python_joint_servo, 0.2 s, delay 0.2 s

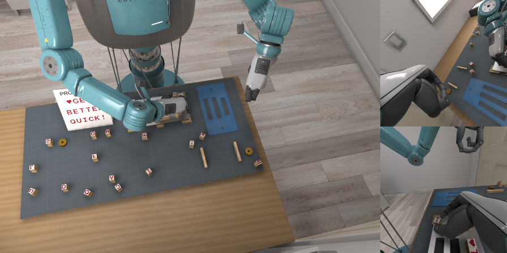R joints 51 8 -58 69 93 -76 -17, 372 70 55, -70 17 -69, 27 96 -5, 11, tips 16 29 124, 15 65 126, 6 44 74. L joints 33 37 -7 120 49 -95 5, 482 270 185, 0 0 -100, -91 42 0, 0, tips 17 -42 106, 19 -54 107, 7 -44 68. Torso joints 295. Base. Camera 868 -30 876, -41 14 -90, 22 97 5
right.servo_j([0.897, 0.138, -1.011, 1.198, 1.622, -1.321, -0.300])
right.gripper.move(0.011)
right.move_thumb(0.016, 0.029, 0.124)
right.move_index(0.015, 0.065, 0.126)
right.move_middle(0.006, 0.044, 0.074)
left.servo_j([0.569, 0.653, -0.116, 2.103, 0.862, -1.664, 0.082])
left.gripper.move(0.000)
left.move_thumb(0.017, -0.042, 0.106)
left.move_index(0.019, -0.054, 0.107)
left.move_middle(0.007, -0.044, 0.068)
torso.move(0.295)
base.move(0.000, 0.000, 0.000)

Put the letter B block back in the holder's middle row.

right.servo_j([0.916, 0.179, -1.006, 1.305, 1.598, -1.327, -0.231])
left.move_thumb(0.018, -0.043, 0.106)
left.move_index(0.019, -0.052, 0.106)
left.move_middle(0.006, -0.044, 0.067)
